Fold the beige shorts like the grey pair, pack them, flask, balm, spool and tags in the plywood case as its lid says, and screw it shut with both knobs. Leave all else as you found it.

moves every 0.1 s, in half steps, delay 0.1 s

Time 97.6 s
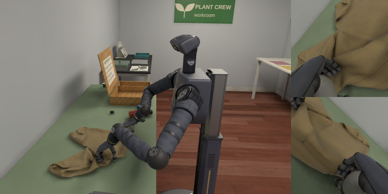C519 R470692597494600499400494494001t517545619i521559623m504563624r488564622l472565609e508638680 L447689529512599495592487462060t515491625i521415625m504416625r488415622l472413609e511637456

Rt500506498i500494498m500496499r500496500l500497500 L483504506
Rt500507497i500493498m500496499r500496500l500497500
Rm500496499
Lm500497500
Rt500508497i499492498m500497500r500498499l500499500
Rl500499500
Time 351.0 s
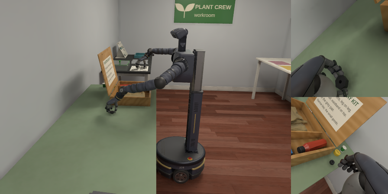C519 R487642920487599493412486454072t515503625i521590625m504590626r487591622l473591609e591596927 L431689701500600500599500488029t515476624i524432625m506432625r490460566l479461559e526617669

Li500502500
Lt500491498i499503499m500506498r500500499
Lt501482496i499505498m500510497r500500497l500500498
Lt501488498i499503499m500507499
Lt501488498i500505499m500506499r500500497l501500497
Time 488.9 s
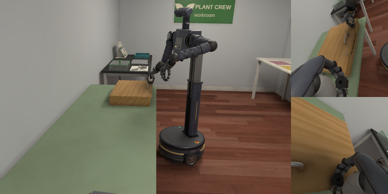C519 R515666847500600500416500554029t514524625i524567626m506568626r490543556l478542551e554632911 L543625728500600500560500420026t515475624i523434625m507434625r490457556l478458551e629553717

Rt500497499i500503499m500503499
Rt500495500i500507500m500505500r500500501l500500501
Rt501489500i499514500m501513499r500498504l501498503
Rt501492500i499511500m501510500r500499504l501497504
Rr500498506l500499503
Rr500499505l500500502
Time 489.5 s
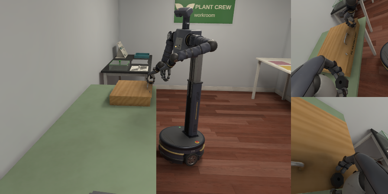C519 R515666847500600500416500554051t515514624i524580626m506580625r490541559l478540554e554632911 L543625728500600500560500420026t515475624i523434625m507434625r490457556l478458551e629553717

Rr500500504l500500502
Rr500500502
R500500500500496500500r500500502l500500502e507502501
R500498500500480500500e518504513
R500498500500462500500r500500502l501500502
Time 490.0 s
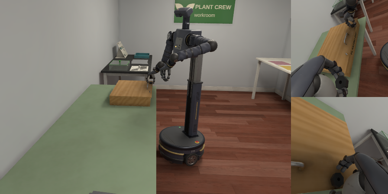C519 R515666846500600500414500551052t515513624i523580625m506581625r490541565l478540557e555632912 L543625728500600500560500420026t515475624i523434625m507434625r490457556l478458551e629553717

R501500502500440500500
R501500502500426500500
R501500502500420500500l500499501
R502500499500418500500
R502500499500418500500e447448581
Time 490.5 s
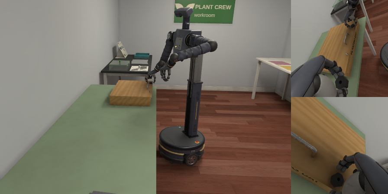C519 R515666847500600501400500492052t515513624i523580625m506581625r490541566l479539559e548626931 L543624728500600500560500420026t515475624i523434625m507434625r490457556l478458551e629553717

R502498499497418499500
R501500502497420499500
R501500502499420498500
R501500502499418498500
R501498502499418498500e435428531
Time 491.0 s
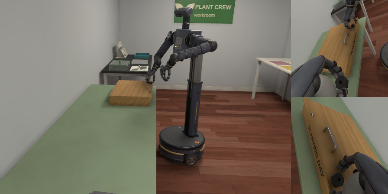C519 R516666847500600501433500426052t515513624i523580625m506581625r490541566l478539559e533610946 L543625728500600500560500420026t515475624i523434625m507434625r490457556l478458551e629553717

R501498502500420500500
R498500501500420500500
R498500501499418498500
R496500502499420498500
R496498502499422498500
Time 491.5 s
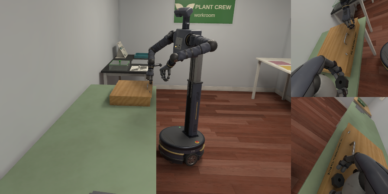C519 R516666847499600501502501400052t515513624i523580625m506581625r490541566l478539559e516592946 L543625728500600500560500420026t515475624i523434625m507434625r490457556l478458551e629553717

R498498501499422498500
R500500500499420498500
R500500500500418500500
R500498500500418500500
R498498501500418500500
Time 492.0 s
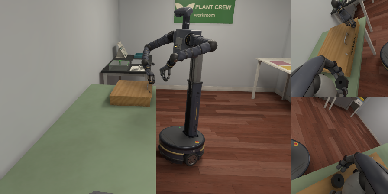C519 R516666847499600500568500427052t515513624i523580625m506581625r490541566l478539559e506588934 L543625728500600500560500420026t515475624i523434625m507434625r490457556l478458551e629553717

R498500501500418500500 Lt502479494i499507498
R498500501500418500500
R500500500500418500500e477496424
R500500500502418499500
R497500499501418502500
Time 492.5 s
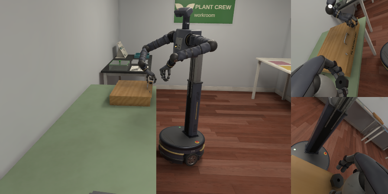C519 R516665848500600499600500494052t515513624i523580625m506581625r490541566l478539559e501589915 L543625728500600500560500420026t516475624i524434625m507434625r490457556l478458551e629553717

R497500499501420502500
R498500501501420502500
R498500501500424500500e490478436
R500500500500438500500
R499500498500456500500
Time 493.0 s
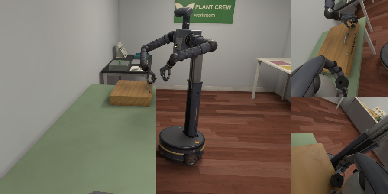C519 R515665848500600499578500562052t515513624i523580625m506581625r490541566l478539559e498585899 L543624728500600500560500420026t516475624i524434625m507434625r490457556l478458551e629553717

R500500500500476500500
hold
hold
Rt500505500i500495500m500495500
Rt500512500i500488500m500488500
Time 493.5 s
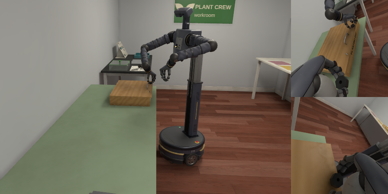C519 R515665848500600499568500573052t515513624i523580625m506581625r490541566l478539559e498585897 L543625728500600500560500420026t516475624i524434625m507434625r490457556l478458551e629553717

Rt500512500i500488500m500488500 Lt500479493
Rt500511500i500488500m500488500
Ri500495500m500495500
Rt500496500i500495500m500499500
Rt500504499i500498499m500497498r500500499
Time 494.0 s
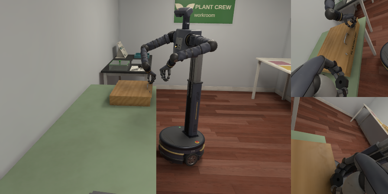C519 R515665848500600499568500573030t515522625i524566626m506568626r490541566l478539559e498585897 L543625728500600500560500420025t516474624i524434625m507433625r490457556l478458551e629553717

Rt501513497i499494498m500493497r500500497l501501498
Rt502523494i499492497m500490496
Ri499491498r500500497l501501497
Rt502522494i499490498m499489497r500500497
Ri499490497m499489496l500500498
Rr500500497l500500498
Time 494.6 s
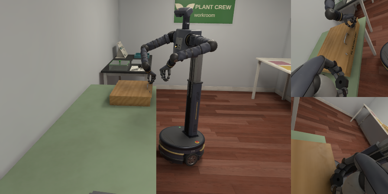C519 R515665848500600499568500573026t515525624i524565625m506566625r490541562l479540555e498585897 L543625728500600500560500420025t516474624i524434625m507433625r490457556l478458551e629553717

Rl500500498
hold
Rr500501497l500501498
hold
hold
R499500503r500501498l500501498
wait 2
R499500503500512500500
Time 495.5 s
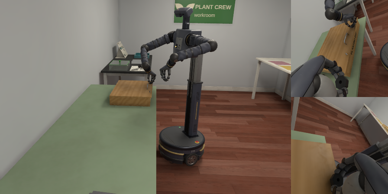C519 R515666848500600499568500573026t515525624i524565625m506566625r490542556l478542551e498585897 L543625728500600500560500420025t516474624i524434625m507433625r490457556l478458551e629553717

R501500502500524500500
R501500502502538499500
R501500502502548499500e499502530
R501500502500552500500
R501500502500554500500
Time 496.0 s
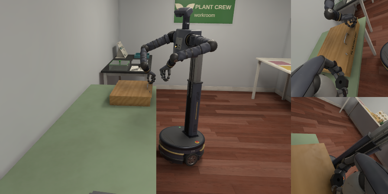C519 R515666848500600500587500549025t513525624i524564625m506566625r490542556l478542551e498586904 L543625728500600500560500420025t516474624i524434625m507433625r490457556l478458551e629553717

R501500502500554500500
R503500501500554500500
R503500501500554500500
R501500502498554501500t506522494m500490497r499501499e506500548
R501500502498554501500 Lt499480494i499507498m499512495
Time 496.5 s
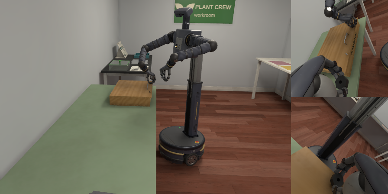C519 R515666848500600500600500502025t513525624i524564625m506566625r490542556l478542551e500588916 L543625728500600500560500420025t516474624i524434625m507433625r490457556l478458551e629553717

R503500501499554498500
R503500501499554498500
R501500502500554500500
R503500501500554500500e512494546
R503500501500554500500
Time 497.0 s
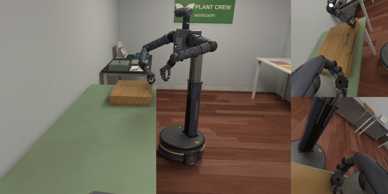C519 R515666847500600500589500454025t514525624i524565625m506566626r489543556l478542551e503588928 L543625728500600500560500420025t515474624i524434625m506433625r490457556l478458551e629553717

R503500501500554500500
R503500501500554500500
R503500501498554501500
R503502501498554501500
R503502501500554500500
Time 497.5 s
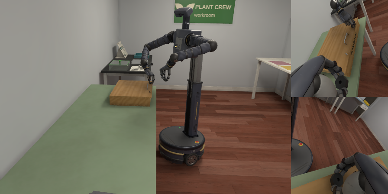C519 R515666847500600500556500417025t514525624i524565625m506566626r489543556l478542551e508587939 L543625728500600500560500420025t515474624i524434625m506433625r490457556l478458551e629553717

R503502501500554500500
R503502501500554500500t506521494i497490497m500489496
R503500501500554500500
R503500501500554500500
R504502500500554500500
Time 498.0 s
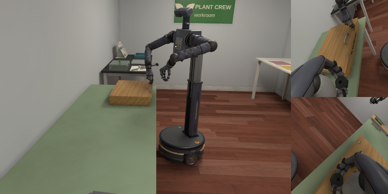C519 R515666847500600500509500400026t515525624i523565625m507566626r489543556l478542551e514591946 L543625728500600500560500420025t515474624i524434625m506433625r490457556l478458551e629553717

R504502500500554500500 Lt501480494
R504500500500554500500
R504500500500554500500
R503502501500552500500
R502500499498544501500e529534495
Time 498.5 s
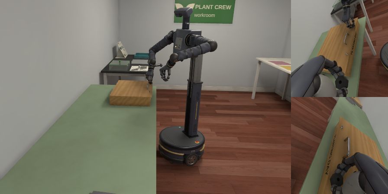C519 R515666847500600500461500408026t516525624i523565625m507566625r489543556l478542551e525602948 L543625728500600500560500420025t515474624i524434625m506433625r490457556l478458551e629553717

R502500499498532501500
R504500498500518500500
hold
Rt503521493
hold
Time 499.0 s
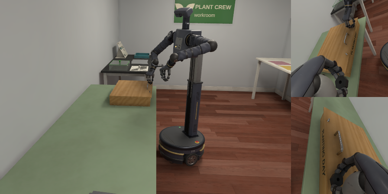C519 R515666847500600500443500418026t516525624i523565625m507566625r489543556l478542551e528605947 L543625728500600500560500420025t515474624i524434625m506433625r490457556l478458551e629553717

R504500500500500500500
R504500498500510500500
R504500498500522500500
R504500498500536500500
R502500499500548500500
R502500499500552500500
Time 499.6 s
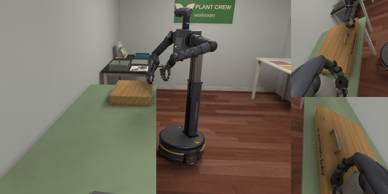C519 R515666847500600500428500430026t515525624i523565625m507566625r489543556l478542551e533611944 L543625728500600500560500420025t515474624i524434625m506433625r490457556l478458551e629553717

R502500499500554500500
R502500499500554500500e531540460
R502500499500554500500
R501500497500554500500
R501500497500554500500
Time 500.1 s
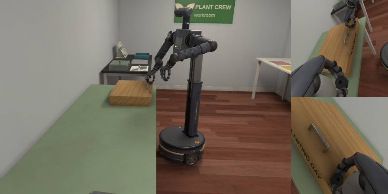C519 R515666847500600500404500472026t516525624i523565625m507566625r489543556l478542551e542622934 L543625728500600500560500420025t515474624i524434625m506433625r490457556l478458551e629553717

R502500499500552500500e528532448
R502500499502552499500t503521494
R501500497502554499500
R501500497500552500500
R502500499500542500500
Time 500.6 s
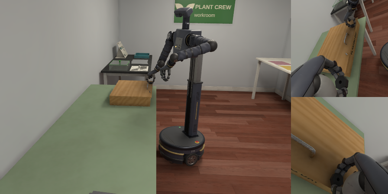C519 R515666847500600500402500520026t515525624i523565625m507566625r489543556l478542551e549629920 L543625728500600500560500420025t515474624i524434625m506433625r490457556l478458551e629553717

R500500500500532500500
R500500500500518500500
R502500499
hold
hold
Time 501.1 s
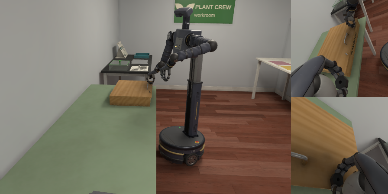C519 R515666847499600500408499539026t515525624i523565625m507566625r489543556l478542551e552631916 L543625728500600500560500420025t515474624i524434625m506433625r490457556l478458551e629553717

Rt501511498i500495499m500494498
Rt499500500i500499500m500499500
Rt500499500i500502500m500501500
Rt500497500i499503500m500503500 Lt502480494
Rt500497500i499504500m500504500
Rt500492500i500509500m500509500r500499502l500499501
Rt500491500i500511500m500513499r500498506l501497503
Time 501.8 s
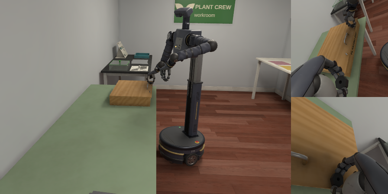C519 R515666847500600500408500539034t515522624i523570625m507571626r489543556l478542551e552631916 L543625728500600500560500420025t516474624i524434625m506434625r490457556l478458551e629553717

Ri501509500m500509499r500499504l500499504
Rr501497504l501499503
Rr500499505l501500505
Rm500499500
Rl500500504
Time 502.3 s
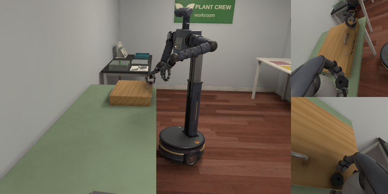C519 R515666847500600500408500539052t515514624i524580625m507581625r490539563l479539557e552631916 L543625728500600500560500420025t516474624i524434625m506434625r490457556l478458551e629553717

R500500500500492500500r500500502l500500502e489494510
R500500500500476500500r500500501e480488526
R498500501500454500500
R500500500499434498500
R503500501499422498500
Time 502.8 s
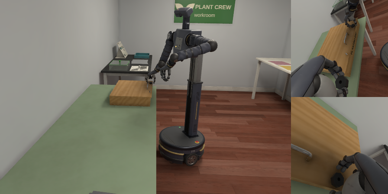C519 R515666846500600500401500515052t515513624i524580625m507580625r490540566l478539559e546627925 L543625728500600500560500420025t516474624i524434625m506434625r490457556l478458551e629553717

R503500501500420500500e452452578 Lt500480495m499513495
R500500500500418500500
R502500499499418498500
R503500501497418499500
R503498501497418499500e446430548
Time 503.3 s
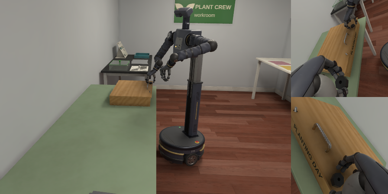C519 R515666846500600501417501444052t515513624i524580625m507580625r490540566l478539559e534613943 L543625728500600500560500420025t516474624i524434625m505434625r490457556l478458551e629553717

R501498502500418500500
R499500503500420500500
R500500500499420498500
R500500500499418498500
R498500501499420498500 Lt499480494
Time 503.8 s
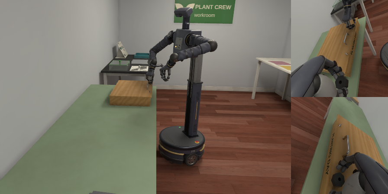C519 R516666847500600501478501402052t515513624i524580625m507580625r490540566l478539559e519595947 L543625728500600500560500420025t516474624i524434625m505434625r490457556l478458551e629553717

R496498502499426498500e432430467
R498498501499428498500
R496500502500430500500
R498500501500428500500
R500500500500424500500
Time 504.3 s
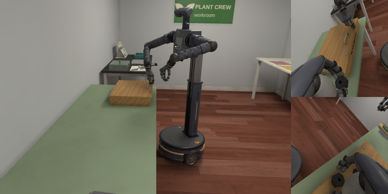C519 R516666848500600500544501410052t515513624i524580625m507580625r490540566l478539559e505583938 L543625728500600500560500420025t515474624i524434625m505434625r490457556l478458551e629553717

R502498499499420498500
R500498500499418498500
R498500501500418500500e479502432
R498500501500418500500
R498500501500418500500
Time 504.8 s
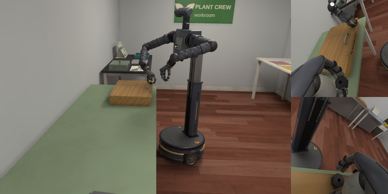C519 R516666848500600500593500464052t515513624i524580625m507580625r490540566l478539559e500585922 L543624728500600500560500420025t515474624i524434625m505434625r490457556l478458551e629553717

R500500500501420502500e485496425
R500500500501420502500
R498500501501418502500
R498500501500418500500
R497500499500420500500e496488435
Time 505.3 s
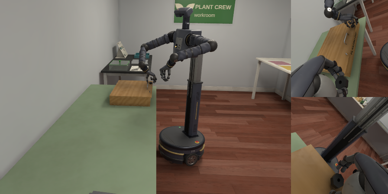C519 R515666848500600499592500538052t515513624i524580625m507580625r490540566l478539559e498584903 L543625728500600500560500420025t515474624i524434625m505434625r490457556l478458551e629553717

R497500499501422502500
R500500500501434502500
R502500499502452499500
R500500500500474500500
hold
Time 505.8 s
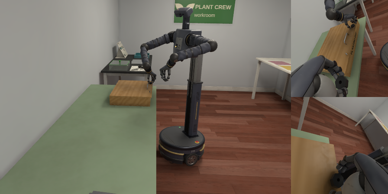C519 R515666847500600500556500583052t515513624i524580625m507580625r490540566l478539559e497582893 L543625728500600500560500420025t515474624i524434625m505434625r490457556l478458551e629553717

hold
Rt500503500i500496500m500497500 Lt498480494
Rt500512500i500488500m500489500
Ri500488500m500489500
Rt500511500i500487500m500489500
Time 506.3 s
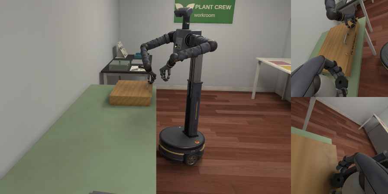C519 R515666848500600500555500584039t515519624i524573626m507574625r490540566l478539559e497582893 L543625728500600500560500420025t514474624i524434625m505433625r490457556l478458551e629553717

Rt500509500i500489500m500489500
Rt500497500i500494500m500493500
Rt500505499i499497499m500498499
Rt502521494i498491496m499493496r500501498l501500498
Rt503536487i497486494m499487493r500500497
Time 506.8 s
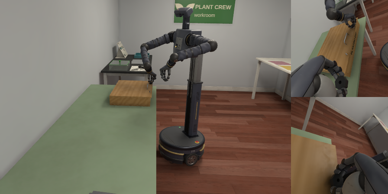C519 R515666848500600500555500584028t515522625i524564626m507567626r490540566l478539559e497582893 L543624728500600500560500420025t514474624i523434625m505433625r490457556l478458551e629553717

Rt504538485i497483494m499484493l501500497
Rt504537485i497481493m499483493r500500497 Lt501480494
Ri498480493r500500497l501500498
Rl500500498
Rr500500497l500500498
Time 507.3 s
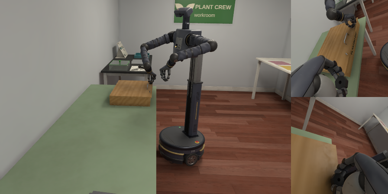C519 R515666848500600500555500584025t515525624i524564625m505566625r490540561l479539556e497582893 L543625728500600500560500420025t514474624i524434625m505434625r490457556l478458551e629553717

hold
Rr500501497l500501498
R501498502500508500500
R501498502500520500500
R501500502500534500500r500501498l500501498
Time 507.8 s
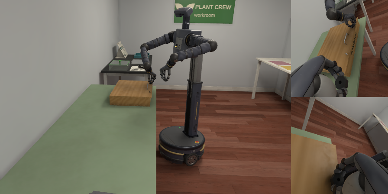C519 R515666848500600500558500581024t514525624i525564625m505565625r490540558l478540553e497582894 L543625728500600500560500420025t514474624i524434625m505434625r490457556l478458551e629553717

R501498502500546500500e497502526
R503498501500550500500
R503500501500552500500r500502499l500501499
R503500501499552498500
R503498501499552498500
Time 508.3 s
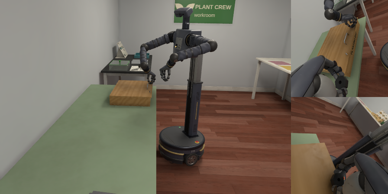C519 R515666848500600500587500549024t513526624i525563625m505566625r490542556l478542551e497584903 L543625728500600500560500420025t514474624i524434625m505434625r490457556l478458551e629553717

R503498501500552500500e501500542
R503498501500550500500
R503500501500550500500
R503500501500552500500
R503498501498552501500t508537485
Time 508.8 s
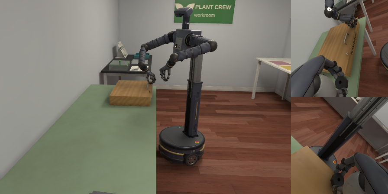C519 R515666848500600500600500503024t513526624i525563625m505566625r490543556l478542551e499585914 L543625728500600500560500420025t514474624i524434625m505434625r490457556l478458551e629553717

R503498501498550501500e507498546
R502500499500550500500
R502498499500550500500i495481493
R503498501500552500500
R503498501498552501500e511494544
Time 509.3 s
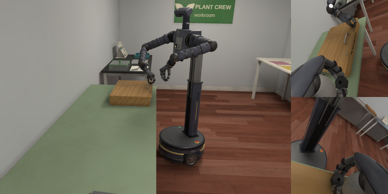C519 R516666847500600500590500457024t514525624i524564625m505566625r490543556l478542551e502585926 L543625728500600500560500420025t514474624i524434625m505434625r490457556l478458551e629553717

R502500499498550501500
R502500499500550500500
R502498499499542498500
R502498499500530500500
R502498499500516500500
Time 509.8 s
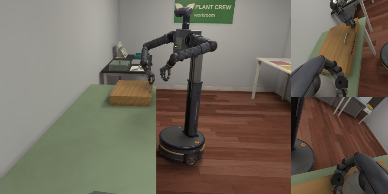C519 R516666847500600500564500423024t514526624i523564626m505566625r490543556l478542551e504584935 L543625728500600500560500420025t514474624i524434625m505434625r490457556l478458551e629553717

hold
hold
Lt502480494i499508498
R503498501500502500500
R502500499500508500500
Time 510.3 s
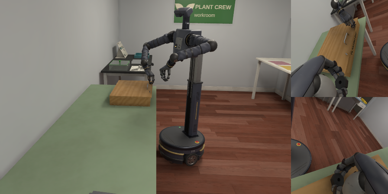C519 R516666847500600500561500420024t514525624i523564626m505565625r490543556l478542551e505584935 L543625728500600500560500420025t515474624i524434625m505434625r490457556l478458551e629553717

R502500499500516500500
R503498501500528500500
R502500499500538500500e505492520
R502500499500542500500
R502498499498542501500
